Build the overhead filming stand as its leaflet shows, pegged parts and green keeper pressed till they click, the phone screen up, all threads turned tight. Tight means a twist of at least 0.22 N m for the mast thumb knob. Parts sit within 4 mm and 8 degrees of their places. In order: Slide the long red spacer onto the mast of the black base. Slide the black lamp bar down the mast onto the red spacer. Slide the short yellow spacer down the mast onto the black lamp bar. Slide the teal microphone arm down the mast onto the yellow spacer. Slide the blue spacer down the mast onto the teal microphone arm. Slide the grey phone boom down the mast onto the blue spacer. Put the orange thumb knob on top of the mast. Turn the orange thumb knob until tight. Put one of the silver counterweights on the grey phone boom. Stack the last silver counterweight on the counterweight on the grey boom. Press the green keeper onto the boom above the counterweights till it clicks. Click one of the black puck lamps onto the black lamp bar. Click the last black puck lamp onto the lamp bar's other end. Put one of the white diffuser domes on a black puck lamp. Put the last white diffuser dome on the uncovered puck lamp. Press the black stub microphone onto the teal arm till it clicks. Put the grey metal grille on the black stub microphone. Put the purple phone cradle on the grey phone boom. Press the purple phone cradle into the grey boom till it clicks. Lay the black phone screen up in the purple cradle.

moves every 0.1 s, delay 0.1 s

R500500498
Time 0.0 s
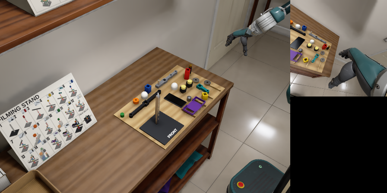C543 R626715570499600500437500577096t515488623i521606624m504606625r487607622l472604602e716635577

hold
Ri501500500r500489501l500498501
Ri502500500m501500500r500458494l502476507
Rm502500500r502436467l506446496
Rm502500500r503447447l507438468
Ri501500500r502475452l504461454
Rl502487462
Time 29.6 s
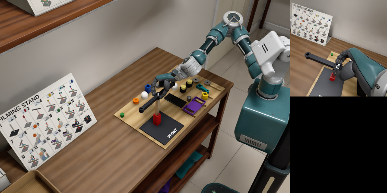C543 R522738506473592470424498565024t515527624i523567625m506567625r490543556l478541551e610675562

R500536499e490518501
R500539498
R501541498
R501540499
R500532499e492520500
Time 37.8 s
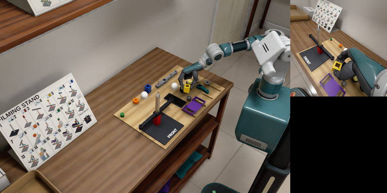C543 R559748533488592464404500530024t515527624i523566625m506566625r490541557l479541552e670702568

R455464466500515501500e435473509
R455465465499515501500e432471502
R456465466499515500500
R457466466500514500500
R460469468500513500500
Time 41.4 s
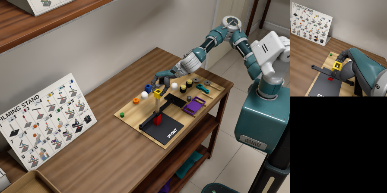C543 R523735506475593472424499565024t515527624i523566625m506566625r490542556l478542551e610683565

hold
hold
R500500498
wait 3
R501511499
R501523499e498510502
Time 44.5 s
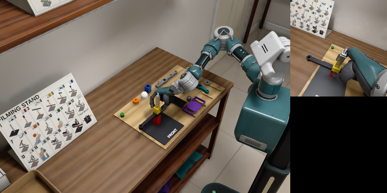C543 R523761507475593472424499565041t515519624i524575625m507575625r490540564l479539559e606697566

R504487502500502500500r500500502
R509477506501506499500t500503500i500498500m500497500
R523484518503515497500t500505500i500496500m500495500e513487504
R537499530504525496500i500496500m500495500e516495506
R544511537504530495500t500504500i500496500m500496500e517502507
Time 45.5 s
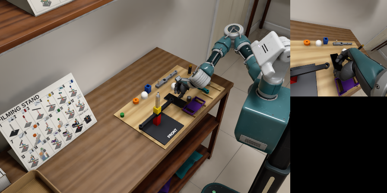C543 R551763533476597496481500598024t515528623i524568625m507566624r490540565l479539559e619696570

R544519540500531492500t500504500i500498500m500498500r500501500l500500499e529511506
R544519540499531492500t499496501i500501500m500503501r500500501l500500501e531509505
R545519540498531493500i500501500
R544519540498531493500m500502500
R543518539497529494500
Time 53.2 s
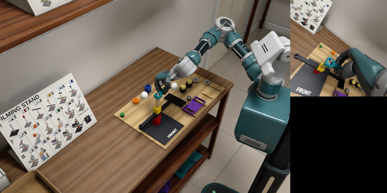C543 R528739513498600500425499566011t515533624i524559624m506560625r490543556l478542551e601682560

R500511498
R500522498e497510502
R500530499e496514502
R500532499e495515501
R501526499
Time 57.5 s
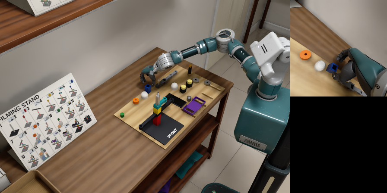C543 R512775571500600500422500563045t515517624i524577626m506577625r490540566l479539560e610702568

hold
R500507499
R500513498501499500500t500503500i500496500m500498500
R500515498t500508500i500491500m500492500
R500513498t500512500i500487500m500489500
R501508498t500511500i500489500m500489500
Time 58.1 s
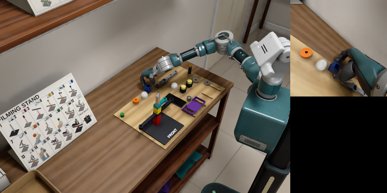C543 R511780571500600501422499562039t515519624i524573626m506574625r490540566l479539560e609705567

Rt500508500m500496500
Rt500502499i499497499
Rt501510497i499493498m500496498r500500498l500501498
Rt502518494i498489496m499492496r500500497l500500497
R500500499t502521493i498488496m499491496l501500497
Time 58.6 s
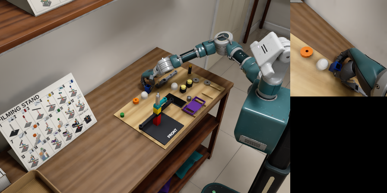C543 R511782571500600501422499562026t515525624i524566626m506567625r490540565l479539559e609706567

R500497498t502522494i498487497m499490497r500500497l501500497
R500484497i498488497r500500497
R501469495m500491497l500500498
R503454487r499500497l500500498
R505446478e506474501
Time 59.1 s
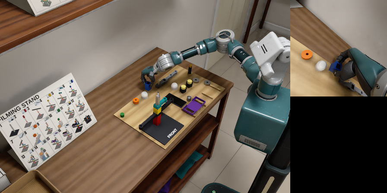C543 R512774569500600501422499563024t515527624i523565626m506566625r491540561l479539555e610703568

R506447466i499487496r500501497l500501498e500472498
R507453456500501499500
R508458449
R508460447r499501498l500501498
R509462446500501500500e488477490
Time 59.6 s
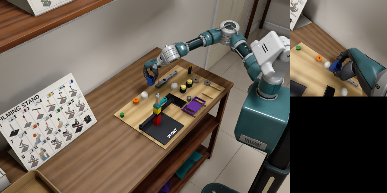C543 R515747548500600501423499563024t515526624i524565626m506566625r491541558l479540553e611690567

R509462446
R509461446499501499500i498488496r500502499l500501499
R509462446499501499500
R508463448e482474480
R508467452500501500500e483475479
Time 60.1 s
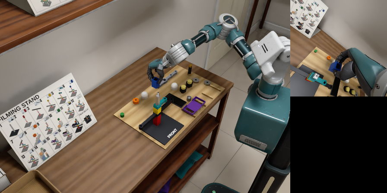C543 R520727520500600501424500565024t515526624i524565626m506566625r490543556l478542550e603677560

R506482464e486485485
R504499478
R501506490
R500505496
hold
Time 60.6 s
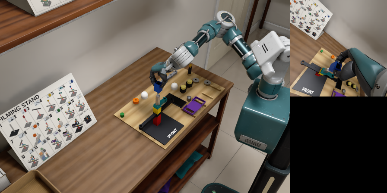C543 R522721506500600501424499565024t515526624i524565626m506566625r490543556l478542550e596670552

hold
R501500498
hold
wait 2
R500501499500502500500t504522493
R500502499499505500500
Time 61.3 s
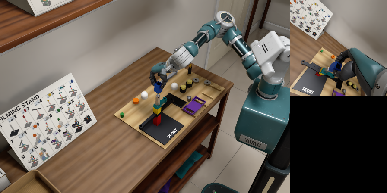C543 R522722506500600500424500565024t515526624i524565626m506566625r490543556l478542550e596670553

R501504498499505501500
R501505498
R501505499
R500504499
R500504499
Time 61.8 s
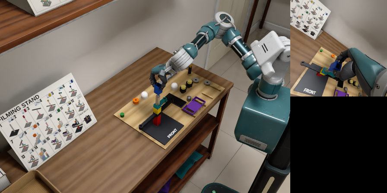C543 R522725506499600499428500569024t516527624i524565626m506566625r490543556l478542550e595671552

R500505498
R501505498
R501505498
R500505499
R500505499t502521493i498487496
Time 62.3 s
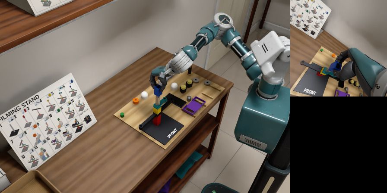C543 R522727506499600499428500569024t516527624i524565626m506566625r490543556l478542550e594673553

R500505499
R501505498
R501504498
R500504498
R500505499
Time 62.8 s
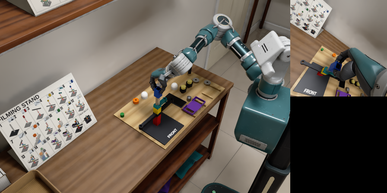C543 R522730506499600499428500569024t516527624i524565626m506566625r490543556l478542550e594674553

R501505499
R501504498
hold
hold
R500499499
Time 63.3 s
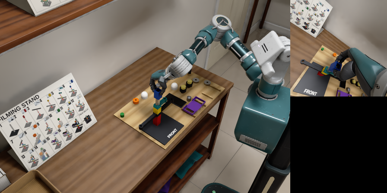C543 R522732506499600499428500569024t515527624i524565626m506566625r490543556l478542550e593675553

hold
R500506499
R501520499e497507500
R501527498
R500525498
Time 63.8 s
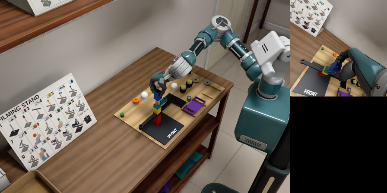C543 R522736506499600499428500570024t515527624i524565626m506566625r490543556l478542550e593677553

R500518498
R500510499
R501504499t501511497i499494498m500496498
Rt501500500i500501500m500499500
Rt500499500m500501500
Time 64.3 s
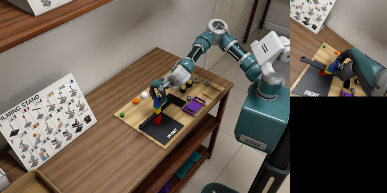C543 R522745506499600499428500569024t515526624i524565626m506566625r490543556l478542550e591681554

Rt500499500i500502500m500502500
Rt500499500i500502500m500503500
Rt500498500i500503500m500503500
Rt500493500i500509500m500507500r500498504l500499503
Rt500495500i500507499
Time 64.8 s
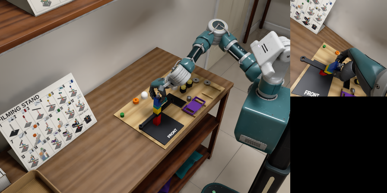C543 R522745506499600499428500569030t515524624i524568626m506569625r490543556l478542550e591681554

R500500498r500498507l501498506
Rr500500504l501499503
Rr500500504l501498504
Rr500500502l501499503
Rr500500502
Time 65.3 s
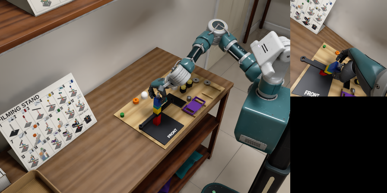C543 R522745506499600499428500569041t515519624i524575625m506575625r490541562l479540556e591681554

Rr500500502l500500502
hold
R504493503r500499501
R510483511r500499501
R515478524t500498500i499502500m500502500
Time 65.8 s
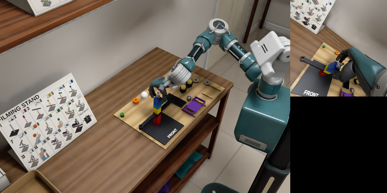C543 R522744507499600499428500569041t515518624i524575625m506575625r490541565l479539559e592681554

R519480540e542494522
R517492551e547502524
R512510555501499499500e543514523
R508523555e538521520
R506527554e535522516
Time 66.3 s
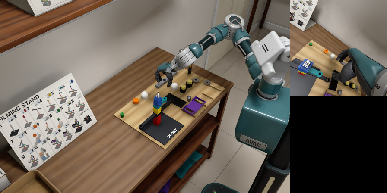C543 R531740533500600500427500569045t515517624i523577625m506577625r490540566l479539559e613681565

R506528554e533521513
R506528555501499500500e530519510
R506528555e528518508
R506528554e522516505
R506528554e519516504
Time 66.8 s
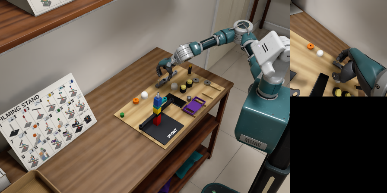C543 R534756564500600500427500568045t515517624i523577625m506577625r490540566l479539559e629692572

R506527555501499500500e515515503
R506531551e509514502
R505537542e502515501
R504537529e497512500
R502530514
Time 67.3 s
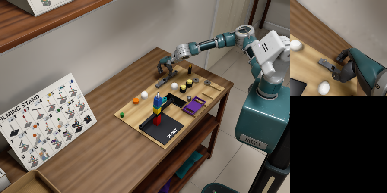C543 R537774591501600501426500567045t515517624i523577625m506577625r490540566l479539559e635700573

R500518503
R500510499
R500505498
hold
hold
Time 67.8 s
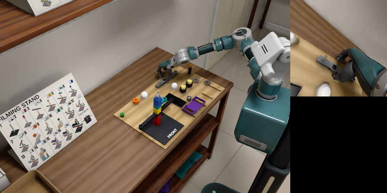C543 R537782593501600501426500567045t515517624i523577625m506577625r490540566l479539559e633703573

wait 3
R500505499
R500511499500499501500t500503500i500498500m500498500
R500514498t500509500i500493500m500492500
R501512499t500512500i500489500m500489500
R500507499t500511500i500489500m500488500
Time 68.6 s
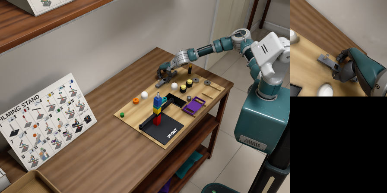C543 R537786593500600501425499567040t515519624i523575625m506575625r490540566l479539559e633705573

Rt500501500i500498500m500499500
Rt500504499m500500499r500500499l500500499
R501500498t501513496i499498499m499497498r500500497l501500498
Rt502520494i499493498m499492497l501500497
Rt502517495i499492498r500500497
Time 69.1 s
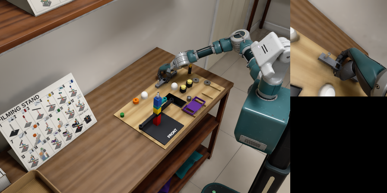C543 R537788593500600501425499567025t515528624i523569625m506568625r490540564l479539558e632706573

R501497498t501517495i499489498m500489497r500500497l501501497
R500487494500503500500i499489497r500500497
R498474487500506500500r500500497l500500498
R495466470500514500500t501518494r500500497l500500498e493487499
R492464454500522500500e479486497
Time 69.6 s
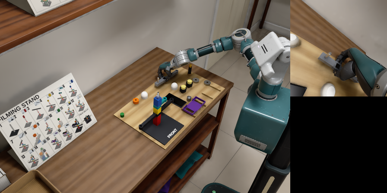C543 R537781589500600501430499572024t515528624i523567625m506567625r490540560l479539554e633704573

R490463446500526499500e467484494
R490462445500528499500i500491498r500501498l500501498e460484491
R491462444500528500500e455484487
R491462444500527500500e453483483
R491462444499527499500r499501499l500501499e452483479
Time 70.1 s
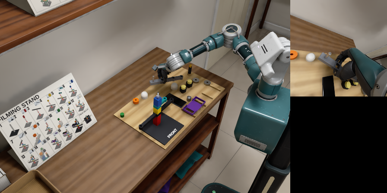C543 R532763564499600501468499595024t515528624i524567625m506567625r490541557l479540552e616696569

R491462443499528499500e450476472
R490462443500528499500e451462463
R490462443500527499500r500502499l500501500e455450453
R491461443500527499500e462447446
R491461444500528500500e468454443
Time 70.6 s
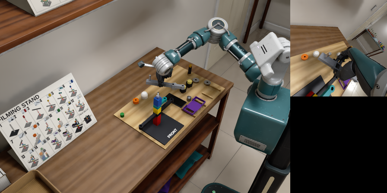C543 R526741531500600500523500597024t515528624i524567625m506567625r490542556l478542551e591678552

R491463446499527500500e474460441
R492467450499525500500e480468443
R494481462500518500500e485481456
R496498476500511500500e489493472
R498505490499505500500e494499487
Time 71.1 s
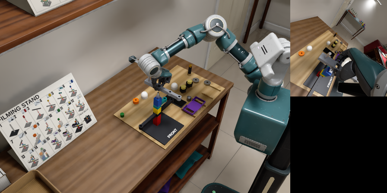C543 R522726507499600501561500579024t515528624i524567625m506567625r490543556l478542551e578659523

R500505497
hold
hold
hold
hold
hold
